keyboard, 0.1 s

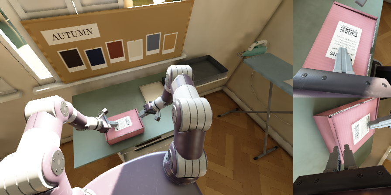R -36 737 440, -69 72 -5, -69 -67 -26, 14. L -200 747 377, 57 75 35, 53 0 -85, 0. Base. Head -22 51. Camera 1645, 0 78 63, 100 0 0

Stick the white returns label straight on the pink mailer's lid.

R> d6 f10 w5 L> d1
